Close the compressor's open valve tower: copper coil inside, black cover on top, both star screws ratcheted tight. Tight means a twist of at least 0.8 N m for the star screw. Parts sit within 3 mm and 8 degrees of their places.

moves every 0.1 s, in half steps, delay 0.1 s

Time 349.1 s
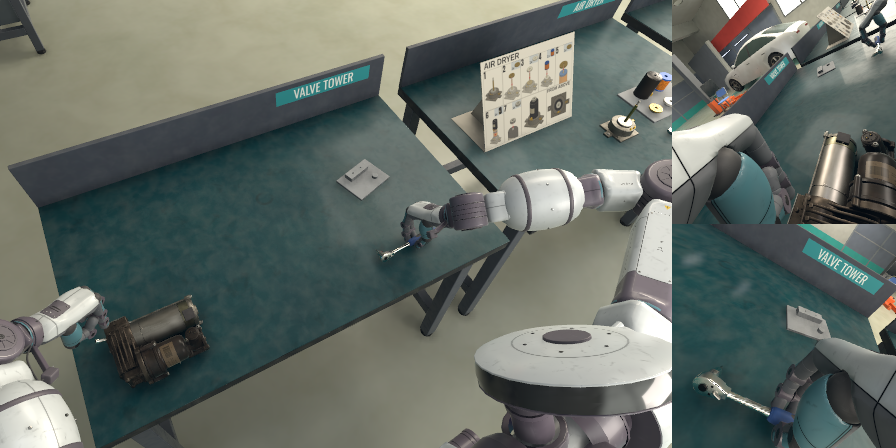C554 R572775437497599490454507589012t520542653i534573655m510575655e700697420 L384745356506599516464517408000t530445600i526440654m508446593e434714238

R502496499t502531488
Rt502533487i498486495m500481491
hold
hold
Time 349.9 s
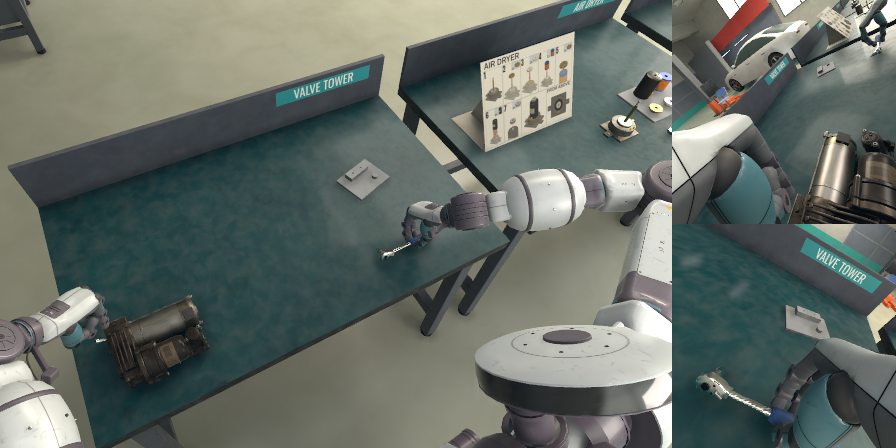C554 R572774436496599490456507589012t519542653i534574655m508575654e701697419 L384745356506599516464517408000t530445600i526440654m508446593e434714238

R496510498498510504500e493496504
R497508500500506503500
R499510498500504503500
R500510497
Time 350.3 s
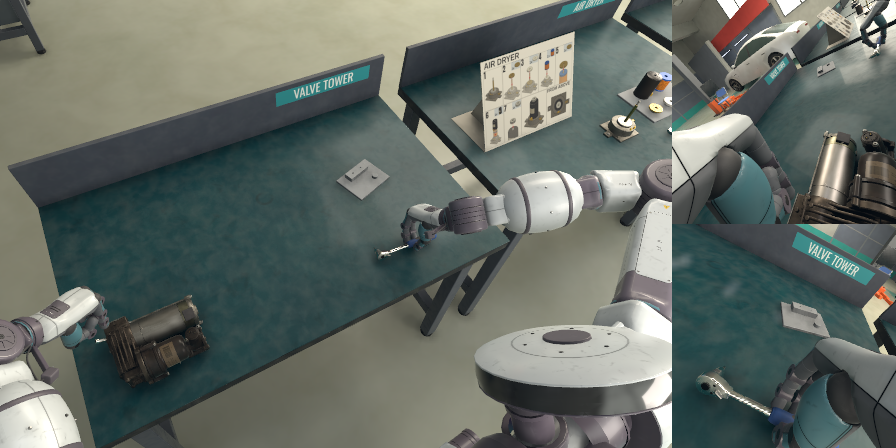C554 R571777436493599489461507592012t519542653i534574655m508575654e699697420 L384745356506599516464517408000t530445600i526440654m508446593e434714238

R502510499
R500508500
R500508500
R500498500
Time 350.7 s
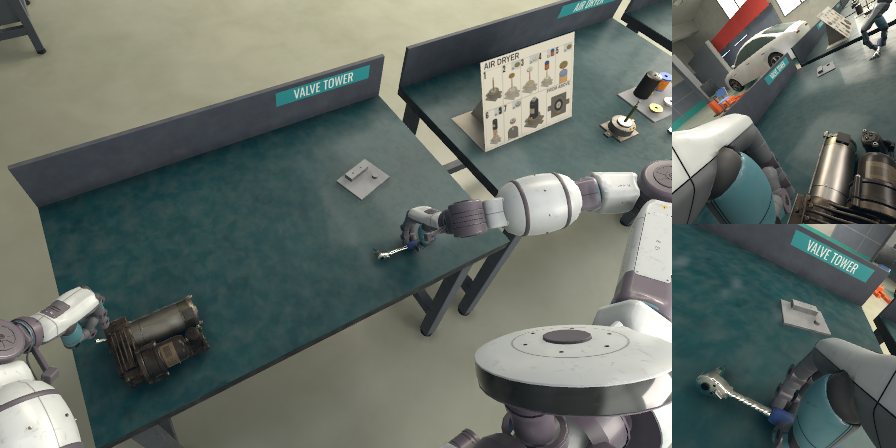C554 R571779436492599489462507592012t519541653i534573655m507575654e699698420 L384745356506599516464517408000t530445600i526440654m508446593e434714238

Rt504533486i497485494
hold
hold
hold
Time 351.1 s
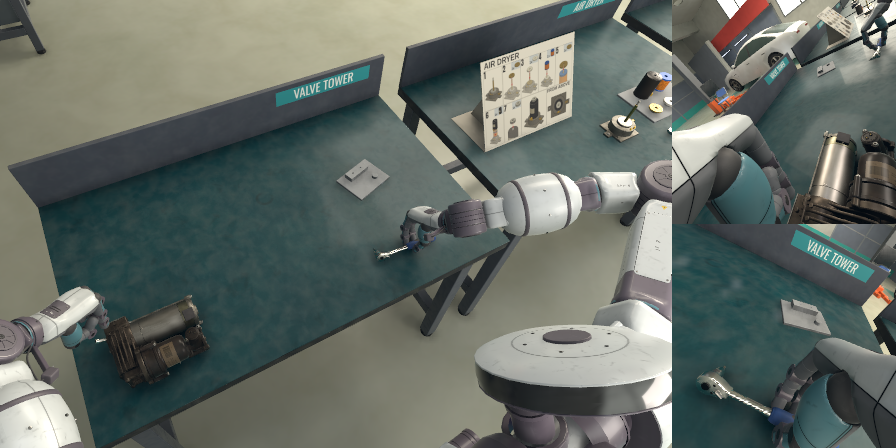C554 R571779436492599489462507592012t519542653i534573655m507575654e699698420 L384745356506599516464517408000t530445600i526440654m508446593e434714238

hold
R500500500t504527490i498488495m500484493
Rt501510497i499495498m500494497
Rt500499500i500501500m499500500
Rm500501500
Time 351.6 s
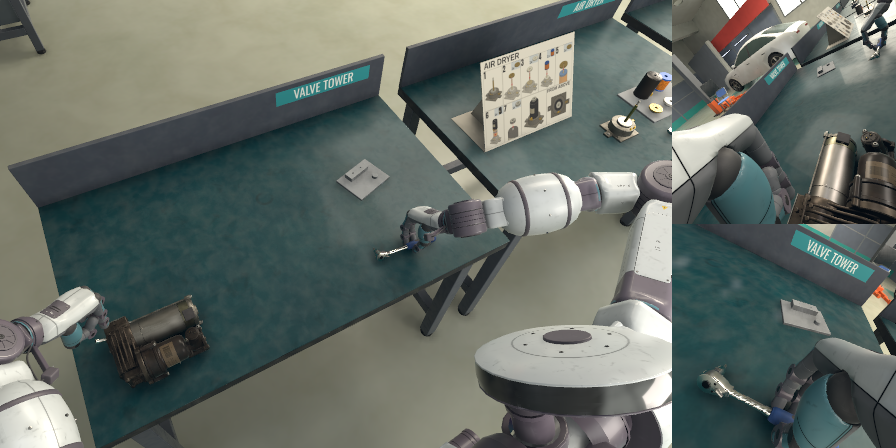C554 R571779436492599489462507592014t520541653i534574655m508575654e699698420 L384745356506599516464517408000t530445600i526440654m508446593e434714238

Ri500501500m500501500
Rt500501499i500501500m500502500
Rt500499499i500502500m500503500
Rt500495500i500507500m500507500
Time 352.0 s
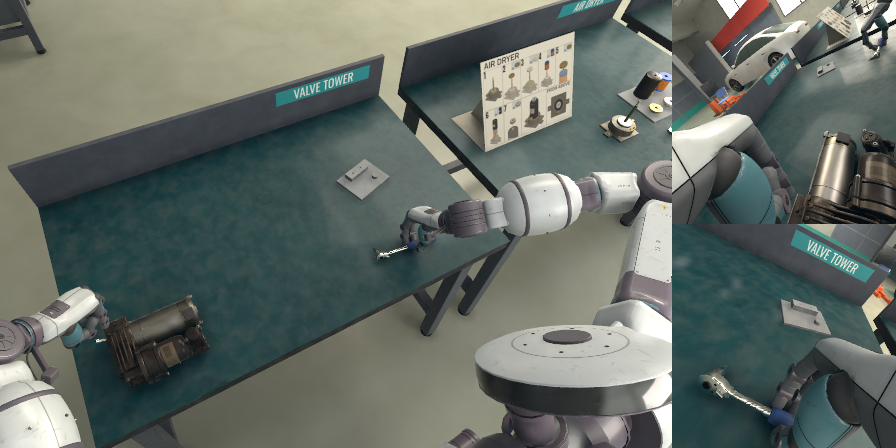C554 R571779436492599489462507592017t519539653i534576655m507577654e699698420 L384745356506599516464517408000t530445600i526440654m508446593e434714238

Rt501490500i499510499m501512500
Rt502489501i499512500m502516500
Rt502489501i500511500m502518500
Rt501492501i500509501m502517500
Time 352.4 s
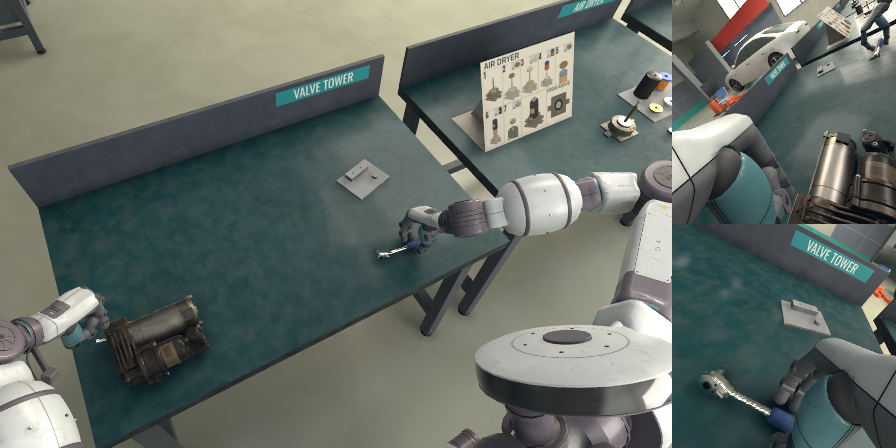C554 R571778436492599489462507592039t521529653i533587654m509590654e699698420 L384745356506599516464517408000t530445600i526440654m508446593e434714238

Ri500505500m501513500
Rt500497500
Rm500504501
Rm500501501
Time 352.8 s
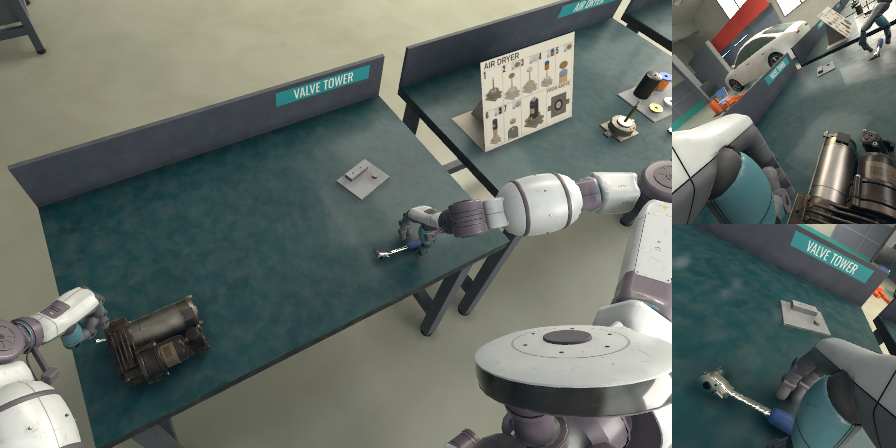C554 R571778436492599489462507592055t521522654i534594655m510603653e699698420 L384745356506599516464517408000t530445600i526440654m508446593e434714238

Rm500499501
Rm500497501
R500502500m500496501
R499490498m499495501
R499474498m499495501
R500452500m499496500
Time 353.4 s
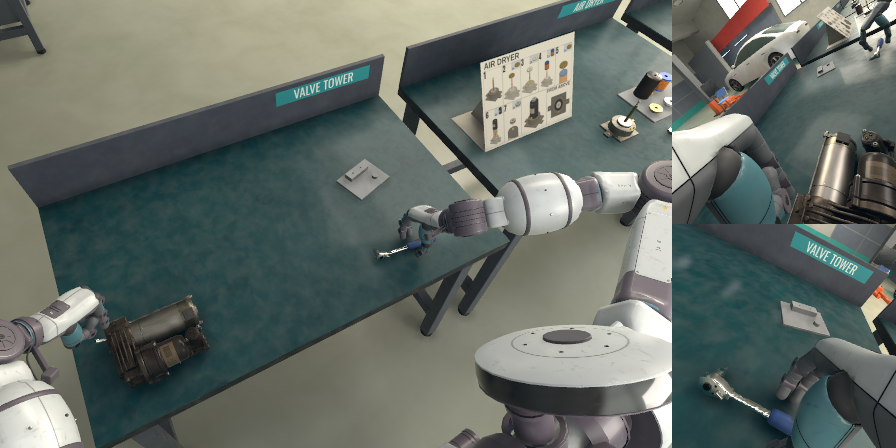C554 R571777435492599489462507592053t521522653i534594655m509598655e699698420 L384745356506599516464517408000t530445600i526440654m508446593e434714238

R500440500m500496500
R500432500
R498428501e505474493
R500440500e501474494
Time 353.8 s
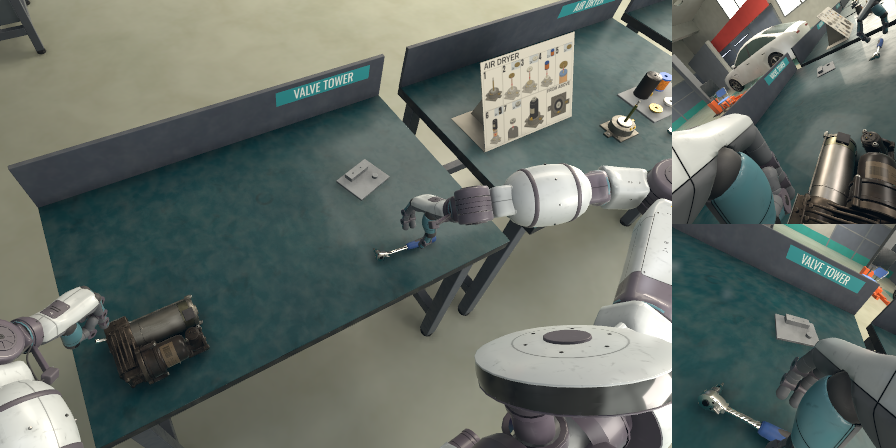C554 R571764436491599489462507592051t521522653i534594655m509594655e701695419 L384745356506599516464517408000t530445600i526440654m508446593e434714238

R500458500
R500480500
hold
hold
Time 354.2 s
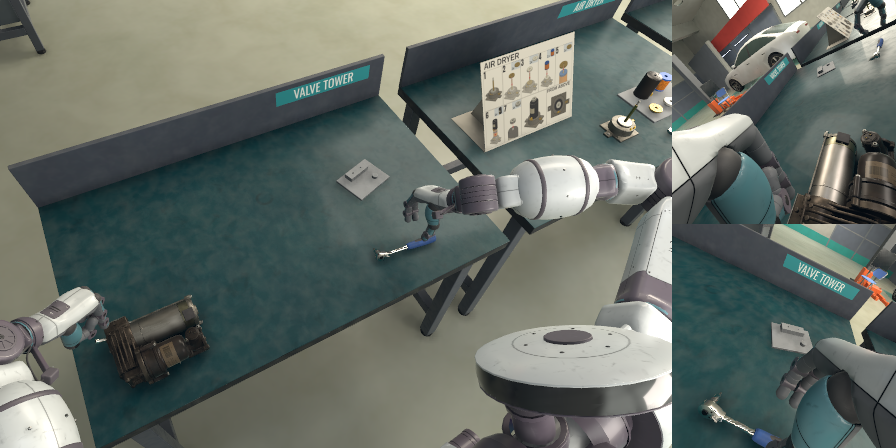C554 R571756435492599489462507592051t521522653i534594655m509594655e702692418 L384745356506599516464517408000t530445600i526440654m508446593e434713238

hold
hold
hold
hold
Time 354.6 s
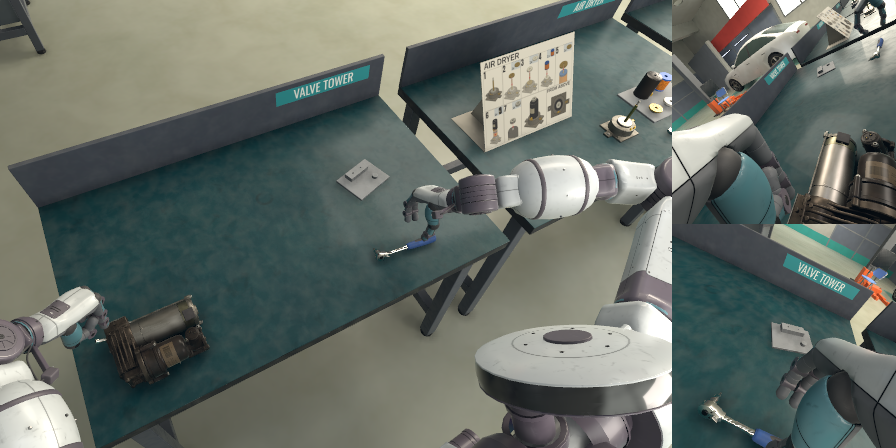C554 R571756435492599489462507592051t521522653i534594655m509594655e702691418 L384745356506599516464517408000t530445600i526440654m508446593e434713238

hold
hold
hold
hold
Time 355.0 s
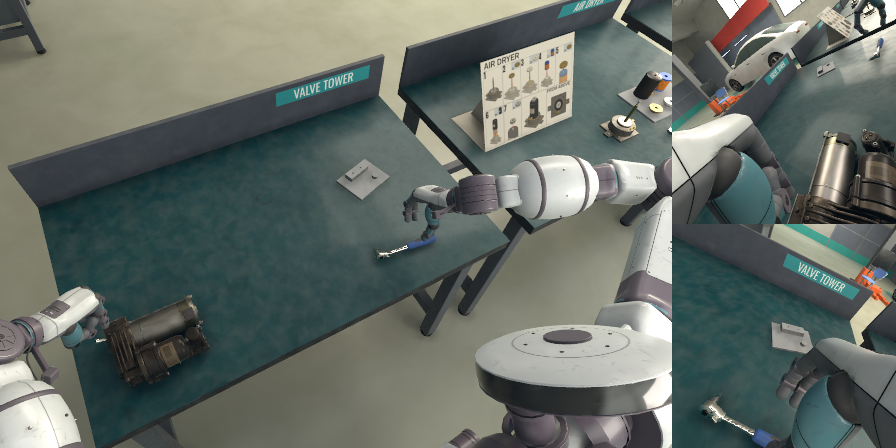C554 R571756435492599489462507592051t521522653i534594655m509594655e702691418 L384745356506599516464517408000t530445600i526440654m508446593e434713238

done
